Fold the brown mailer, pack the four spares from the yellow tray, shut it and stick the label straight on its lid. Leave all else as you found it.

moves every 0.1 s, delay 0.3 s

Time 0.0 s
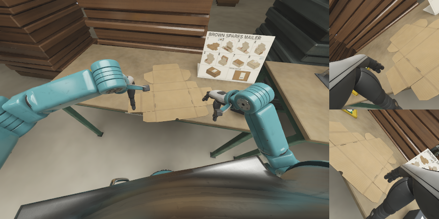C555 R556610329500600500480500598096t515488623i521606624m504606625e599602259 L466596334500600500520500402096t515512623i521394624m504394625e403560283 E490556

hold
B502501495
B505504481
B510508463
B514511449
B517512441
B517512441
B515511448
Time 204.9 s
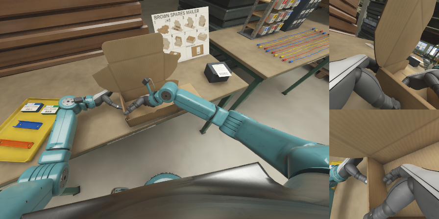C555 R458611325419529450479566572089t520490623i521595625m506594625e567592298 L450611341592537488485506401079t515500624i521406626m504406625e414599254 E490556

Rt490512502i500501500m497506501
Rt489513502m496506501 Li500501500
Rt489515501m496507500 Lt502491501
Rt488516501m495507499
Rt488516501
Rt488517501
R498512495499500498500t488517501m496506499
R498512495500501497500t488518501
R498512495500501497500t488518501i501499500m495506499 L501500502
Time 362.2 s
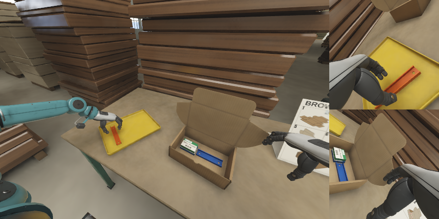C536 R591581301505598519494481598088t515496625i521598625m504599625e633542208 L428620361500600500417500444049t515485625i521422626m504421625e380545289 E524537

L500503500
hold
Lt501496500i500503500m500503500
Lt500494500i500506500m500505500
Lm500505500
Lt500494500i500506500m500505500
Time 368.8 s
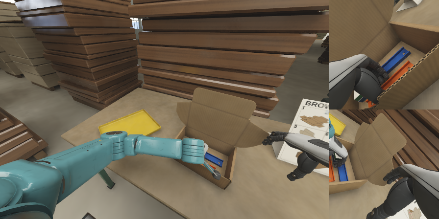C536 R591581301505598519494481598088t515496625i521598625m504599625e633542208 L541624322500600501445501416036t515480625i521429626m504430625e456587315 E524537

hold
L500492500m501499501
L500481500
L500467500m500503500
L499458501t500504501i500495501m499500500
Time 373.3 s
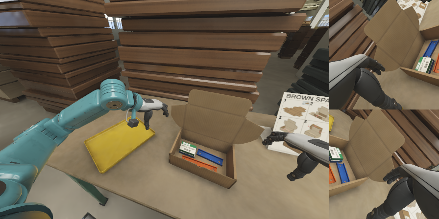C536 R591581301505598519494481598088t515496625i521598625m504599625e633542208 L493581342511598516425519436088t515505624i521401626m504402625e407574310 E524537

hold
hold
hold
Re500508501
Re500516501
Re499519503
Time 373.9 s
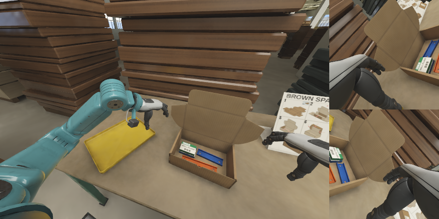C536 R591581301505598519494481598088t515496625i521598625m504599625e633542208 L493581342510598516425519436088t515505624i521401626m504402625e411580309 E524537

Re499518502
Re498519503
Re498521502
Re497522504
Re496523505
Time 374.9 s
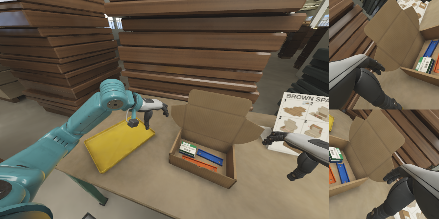C536 R591581301505598519494481598088t515496625i521598625m504599625e630564212 L493581342510598517425519436088t515505624i521401626m504402625e411580309 E524536

Re483533514
Re487524511
hold
hold
hold
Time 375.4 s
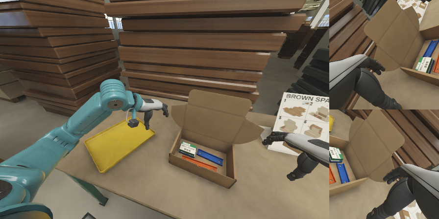C536 R591581301504598519495481598088t515496625i521598625m504599625e623580217 L493581342510598516425519436088t515505624i521401626m504402625e411580309 E524537

hold
R501498502503493498500 L501498502503507499500
R502496503506486497500 L502496503506514498500
R502495504507483497500 L503494504507517497500
R502495505506483497500 L503495504507517497500
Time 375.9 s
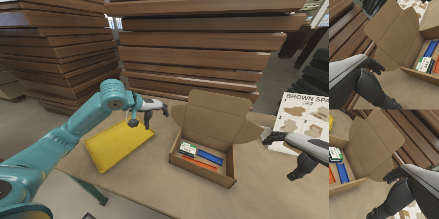C536 R591581301505598521491480597088t515496625i521598625m504599625e623580217 L493581343511598518423520440088t515505624i521401626m504402625e410580308 E524537

R502495505506483496500 L503495505507517497500
R502495504506483496500 L503495505507517497500
R503495504507483497500 L503495504507517497500
R503495504507483497500 L502495505507517497500
R502495505507484497500 L502495505507517498500
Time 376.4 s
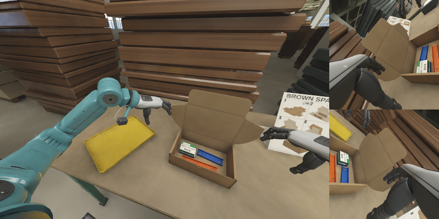C536 R592578304503594534460470586088t515496625i521598625m504599625e625578212 L495578345523594525410530470088t515505624i521401626m504402625e406579306 E524537

R502495505507484496500 L503496505507516498500
R503495505507483496500 L503495505507517497500
R503495505506483496500 L503495505507517497500
R503496505506483496500 L503496505507517497500
R502496505506483496500 L503496505507517498500
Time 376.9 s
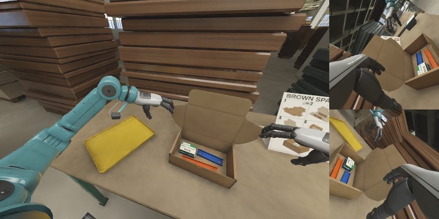C536 R593575307496589545434464565088t515496625i521598625m504599625e625578212 L497575348535589528407536503088t515505624i521401626m504402625e406579307 E524537

R502496505507483497500 L503496505508517498500
R502496507507483497500 L504496506508517498500
R502496508506483496500 L505496507507517498500
R502496509506483496500 L506496507507516498500
R501497509507483496500 L507497507507516497500
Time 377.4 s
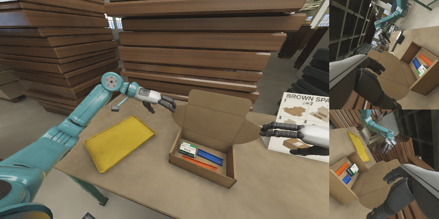C536 R594573310485584553415462537088t515496625i521598625m504599625e623579219 L499573350548584526415537537088t515505624i521401626m504402625e413579310 E524537

R501497510507483496500 L508497507507517497500
R501497512506484496500 L508497508507517498500
R500497512506484496500 L509498508507517498500
R500498512506483496500 L509498508507517498500
R499499514507483496500 L510498508507516498500
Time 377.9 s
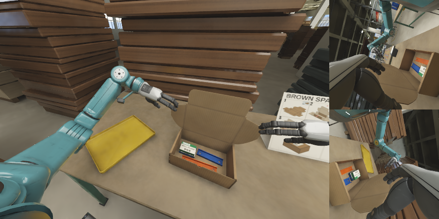C536 R594571315474578556406466504088t515496625i521598625m504599625e620577232 L503571354559578520433534566088t515505624i521401626m504402625e424577317 E524537

R496502518506485497500 L516502509507515498500
R492507522505487497500 L522507509506514498500
R488514525502491498500 L527513507503509499500
R485518524500498499500t500502500i500498500m500497500 L529517504500502500500t500497500i500502500m500503500
R485515518498505500500m500499500 L523515502498495501500t500495500i500504500m500505500
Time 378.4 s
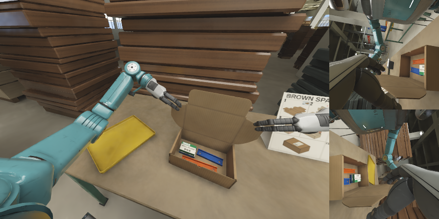C536 R591571324461574555408472473088t515496625i521598625m504599625e615571247 L511571358567574510457527586088t515505624i521401626m504402625e438571323 E524537

R489510511497511501500t500512501i500492501m500496500 L515510499497489502500i500504500
R493504503496515501500t500503500i500497500m500496500 L507505497497485503500i500501500m500501500
R496500498495517501500t500508501i500495501 L502501496496483503500t500490501i500506501m500504500
R496499495494518501500t500497499i500501499 L499499494496482504500t501500500i500501500m501500500
R495499494494517501500t500504500i500498500m500498500 L498499492496483504500t500501500
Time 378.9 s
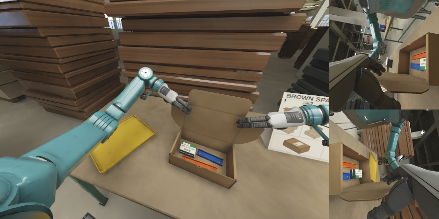C536 R585578332467576556406471483076t515503625i521592626m504595625e611574250 L521578359563576514447529580079t515500624i521406626m504406625e443574322 E524537

R494499493494517501500t501505500i500497500m500498500 L499499491495483504500t500505499m500499500
R494499494494517501500t501508500i500495500m500496500 L499499491495483504500t500501499i500500499m499501500
R494500495493517502500t501508500i500495500m499496500 L500499491494483504500t501497500i500501500
R493500496493516503500t501504500i500498500 L502499492493484503500t502489501i500506501m500505500
R492500496493516503500t501500500i500501500m499498500 L502500492493484503500t502484501i500509501m500506500
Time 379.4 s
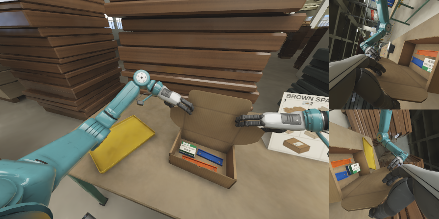C536 R583577329484582555406470517069t514506625i521589626m505593625e615579241 L521577356551582526423529557079t514500624i521407626m505406625e434579319 E524537

R492499496493516503500t501498500 L502500492492484503500t502485500i500509500m500507500
R492499497493516504500t501498500e504498495 L504499492492484502500t502481498i500511499m500508499
R492499499493516506500t501498500m499500500 L505499492492484501500t501490500i500505500m500504500e496499500
R491499499494515506500t501498500i500501500 L505499492492485501500t501492499i500506499m500508500
R491499499495515506500i500499500m500498501 L505499492491486500500i500504499m500507500
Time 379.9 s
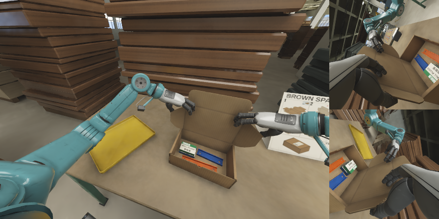C536 R580577326495588547417470547066t514507625i521588626m504589625e617580237 L521577352538588528409530528054t515485624i521418626m505414625e431580317 E524537

R492499500495514507500i500497500m500497501 L506499493492486499500t502498499i500501499m499504500
R492500500496513508500t502499500 L506499493492487498500t502505500i500495500m499498500
R492500501497513507500t502500500i500501500m499500500 L506499494492487497500t502509501i500492501m499494501
R492500501497513507500t502511500i500496500m500497499 L507500495493488497500t502504501i500498501m500498501
R492500502498512507500t503523499i500489500m500494499 L507500496494489496500i500501500
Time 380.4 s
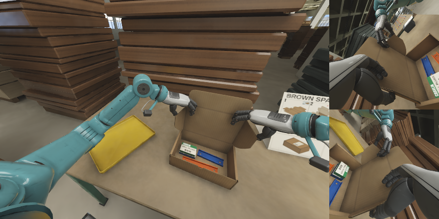C536 R575577326495592540436466569065t513505624i521586626m505585626e616581237 L523577348532592524406533498046t513483624i521422625m504422625e431581317 E524537

R494500502500510507500t504530496i500483498m500492498 L506500496494490496500t503497500i500501500
R495500502501509507500 L505501497495490496500t503493500i500502500m500501500
R495500502501509506500t501493500i501504500m500501501 L505501497496491496500t503489499i500504499m500502499
R496499501500506504500t500483502 L504500498497495497500t503491499i500504499m500501499
Rt500480502 Lm500502500
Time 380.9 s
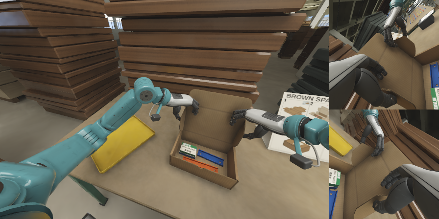C536 R572577326491592539456461581031t515528623i521571624m504577624e613584237 L526577346534592521411538476052t513487624i521419626m504421626e433584315 E524537

R500500500500500500500t500487500 Lt501503500i500499500m500499500
Rt501493500 Lt501506501i500497501m500498501
R500500500t501497500 Lt501506501
Rt502501501 Lt502504500m499497500
Rt502504501
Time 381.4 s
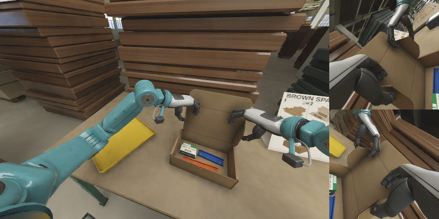C536 R571577327490591539462460583058t514507624i522580626m504580625e612585237 L528577345536591520413540471047t514485624i521422625m505422625e434586315 E524537

Rt502505500 Lt503501500m499497500
Rt502506500 Lt503499500
Rt502506500
Rt502506500 Lt502497500
Rt501506500
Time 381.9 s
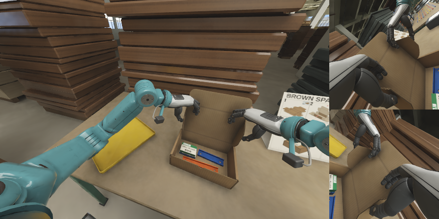C536 R571577327490591539462460583056t515509625i522580626m504580625e612585237 L528577345535591520413540471054t515490624i521420626m504420625e434585315 E524537

Lt502497500
Rt501505500 Lt502497500
Rt501504499 Lt502496500m501501500
Rt500504499
hold
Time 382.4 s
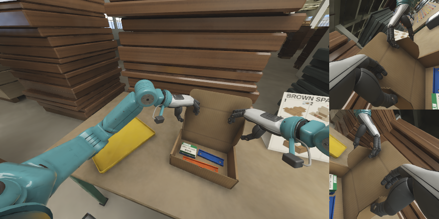C536 R571577327490591539462460583052t516513625i522580626m504580625e612585237 L527577345535591520413540471054t515488624i521420626m504419625e434585315 E524537

Lt502497500
hold
R500501500t500502500 L500500500
R500502499t500501500 L499500500t501497500
hold
hold
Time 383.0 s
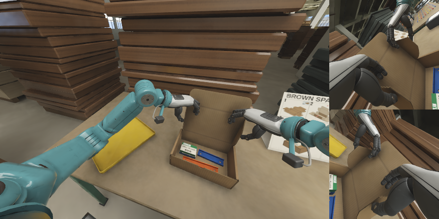C536 R571577327490591539462460583050t515515624i522580626m504580625e612585237 L527577345535591520413540471051t516486624i521420626m505420625e434586315 E524537

hold
R511495497498497507500t501494501i500505500m500505500 L491495504493501497500t501504500i500495500m500495500
R521490493496494514500t501491501i500507500m500507500 L481490508487504493500t501507500i500493500m500493500
R525487490495493516500t501490500 L477487510484505492500t500508500
R524487490495494516500t501493500 L477487510484505492500t500506500
R524488492496494517500t500497500 L478488510484504492500t500504500m499498500
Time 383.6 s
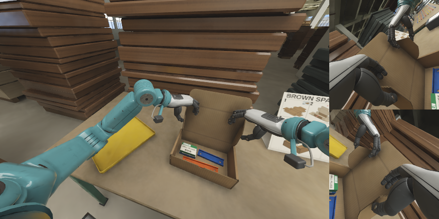C536 R573576325483591537462459583055t515512624i522582626m504582625e614584234 L525575346539591514414541470055t516487624i521418626m505418625e430585314 E524537

R524489494496494517500i500502500m500502500 L481489511485504491500t500503500i500497500m499496500
R522491500497496518500 L487492515485502491500t499501500m499497500
R519494508497499518500 L494495518485500490500
R514499515497501518500 L502498520485499489500
R509501519498502518500t500498500i499503500m500503500 L507501520486498489500t500502500i500498500m500498500
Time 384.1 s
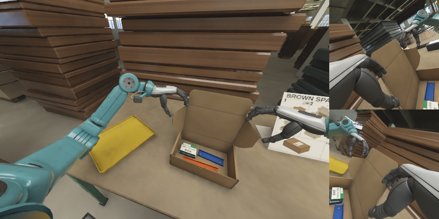C536 R585569321452584526466455582068t515504625i522587626m504588625e617582233 L514569350553583485418546465069t516496625i521412626m504411625e426584314 E524537

R502503519500501518500 L512503514487499488500
R494503515501499517500 L515503505488501487500
R486504510502496517500i500501500 L517504497489504487500
R481504507502495517500 L518504492490505487500
R478505504502495517500 L518505487490505486500
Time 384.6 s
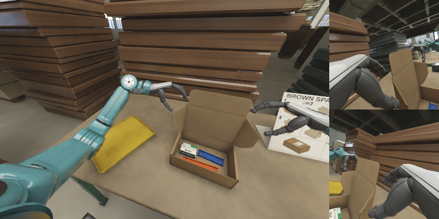C536 R589568329427564524483449584073t515503625i521591626m504591625e611585239 L517568358569564466429551451073t515497625i521409626m504409625e434588313 E524537

R477505501502495516500 L516504484490505487500
R485504500502497510500 L510503489494503492500
R494501500501499504500 L504501496498501497500
hold
hold
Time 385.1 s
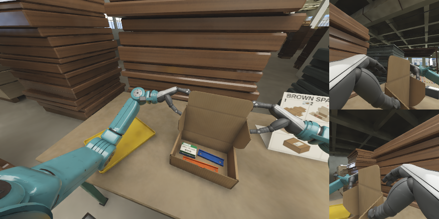C536 R578569331409538518492442581074t515502625i521591626m504591625e602593242 L526569352578538450438558447075t515499624i521409626m504409625e443595308 E524537

R496503494503501496500t500502500i500499500m500499500 L499503493505499501500i500499500
R493507488506502492500t500503500 L497506486510498501500t501495500i500502500m501502500
R491510483509503489500t500511500i500493500m500496499 L494510481514497501500t501489501i500506500m501504500
R490511481511503487500t501515500i500491500m500494499 L493512479517496501500t501484500i500509500m500506500
R491511483510503488500t501518500i500488500m500492500 L494512482516496501500t501483500i500510500m500507500
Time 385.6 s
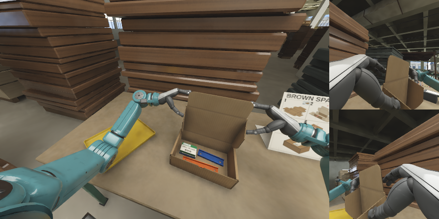C536 R577570330410540520491440579074t515502625i521591626m504591625e602595239 L526570350578540452438560450075t515498624i521409626m504409625e441597306 E524537

R493510486509503491500t500495500i500503500m500501501 L495510485513497500500t499505500i500497500m500499500
R493510488509503492500t499490500 L496510487512498499500t499510499
R493511488509503491500t499490499i501503499m500502500 L497511487512498499500t498511499i500497499m500499500
R493511487510503491500t500492499i501502500m500501500 L496511486513497499500t499508499i500498499m500499500
R494513487511503492500t501497500 L496512486514497498500
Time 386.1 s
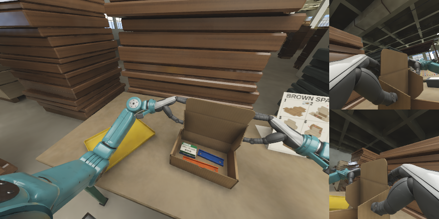C536 R573576322421552533482429568058t515512625i521586626m504586625e600602229 L523576342580552469440571463059t516488625i521414626m504414625e435604298 E524537

R494514488511503492500t501504501i500498501m500499500 L496513487514497498500
R494513489511503491500t501511500i500493500m500497499 L496514487514497498500t501499500i500501500
R494513489512503492500t501512500 L496514488514497497500t501493501i500505501m500502500
R494514490512502492500t500510500i500493500m500497500 L497514490514497497500t501490501i500507501m500503500
R494515491512502492500t500509500i500492500m500496500 L497514490514497497500
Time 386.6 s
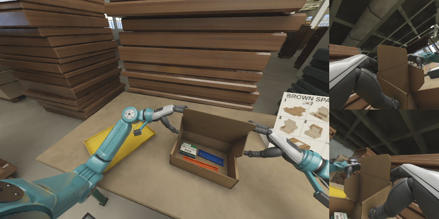C536 R570582315432556548474421555070t515504625i521590626m504587625e595608218 L521582336582556487443579479073t514499624i521410625m504412625e431609287 E524537

R495516492511502493500t500506500i500494500 L497515491512498497500t500493500i500505500
R496515492507496497500t500500499i500499500m500500499 L497515492507505497500t500494500i500504500m500502500
R498514492502489499500t500498500i500501500m500501500 L496514493502511499500t500496500i500503500m500501500
R502512491498489494500t500497500i500502500m500503500 L492512495503511505500t501500500i500501500
R504511488496493488500t501500500i500499500m500500501 L489510494506507511500t501501500
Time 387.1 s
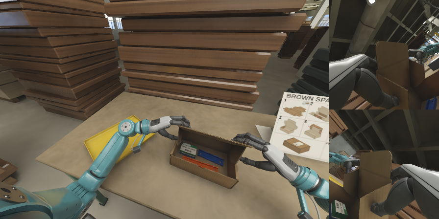C536 R568590311442552562465415538055t515514625i521585625m504582625e588613211 L519590331585552504448585497062t515492625i521415626m504415625e430614277 E524537

R503511486496495486500t501499500i501500500m500501500 L488510493507505513500t501502500i500499500m500499500
R503512487496497488500t501497500i500502500m500503500 L489513493506503512500t500501500i500501500m500501500
R501516488496499494500t500494500i500505500m500506500 L491517492502500507500t500501500i501500500m500499500
R498520488496501499500t500498500i500501500m500502500 L493520490498498503500t500502500i500499500m500498500
R496523489496502500500t500498500i500502500m500502500 L494523490497498502500i500499500m500497500
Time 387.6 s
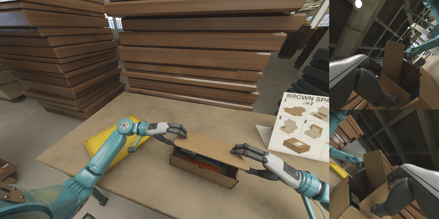C536 R569597304443564552447423535059t515511624i521588625m504584625e595609210 L514596327577564497437577512062t515492625i521414626m504415625e424610281 E524537

R496522492497502500500t500499500 L496522491498499502500
R498514495i501500500 L498514495499500502500
Ri500499500
R500500500
Li501502501
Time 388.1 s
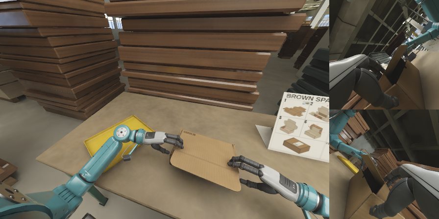C536 R568607299445568548445427541068t515507624i521592625m504588625e592611202 L511607322573568497432573509066t515493625i520411625m504413625e421611274 E524537

R503498500499500499500 L497499501t500498500i501501500m500503500
R520491496 L483494507t500492500i501500500m500508500
R535484496499499498500t500497500i500501500m500503500 L469487513499500499500t500489500i500499500m500512500
R533484513496497494500t500491500i500507500m500508500 L472480511496503495500t500490500i500498500m500505500
R523487533492495489500t500487500i500513499m500514500 L484476506492505491500t500496499i500506500
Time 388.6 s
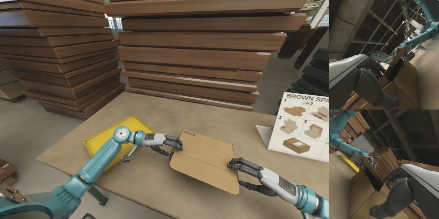C536 R571606298446569548444428542068t515507624i521591625m504588625e594610202 L508606323572569497432572509063t515492625i521411625m504416625e419611274 E524537

R516490545490494486500t500484499i500512499m500515501 L494475502490506488500t500496499i500510499m500500499
R512491547490494485500i500508499m500511500 L499475498490507488500t500496499i500511499m500502499
R509491546490495486500 L502476497490507488500t500498500i500501500m500504500
R505492546490495486500 L503477497490507488500i500502501
R494495546490494485500 L503477497489507488500i500505501
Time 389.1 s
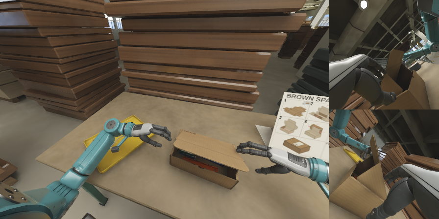C536 R584600314457584533428446544096t515490624i521605624m504605626e608597226 L500594325581555482445583504046t515481624i521419625m504422625e418609278 E524537

R483498546491494485500t500499500 L502477497490507488500i500505500
R472501544491495486500 L502477497490506488500i500505500
R465504541491495487500 L502479497490506489500t500492499i500505499m500503499
R462513534493496489500 L501487498494504493500t500500501i500502500m499500500
R463522525495497491500 L500495499t500501500m500499500
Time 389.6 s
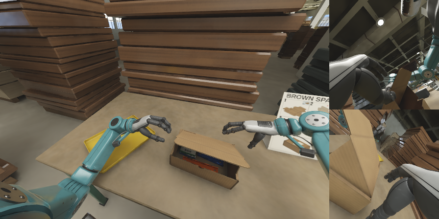C536 R579599337478597513413475543096t515487623i521606624m504607625e602577256 L502580323588531463464593493041t515481624i521424626m504425625e426611280 E524537

R470528512498498495500 Lm500499500
R477526502 Lt500502500
R485519495
R490508491
R496502493
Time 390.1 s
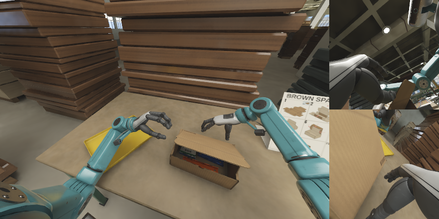C536 R563610347491600504409490539096t515488623i521606624m504607625e588572269 L502576322588523459470595490040t515480624i521425626m504426625e428611281 E524537

R499501497
hold
hold
L509503493501500499500
L517505487503500499500
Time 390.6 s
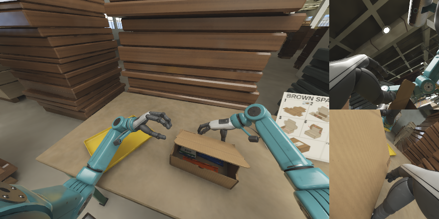C536 R560612344491599504409490540096t515488623i521606624m504607625e589577266 L502576322588524459470595490040t515481624i521425626m504426625e428611281 E524537

L521505486503500499500
L521503488502500499500
L519501491
L515501493502500499500t500497500i500503500m500502500
L508501496507499497500t500495500i500506500m500504500
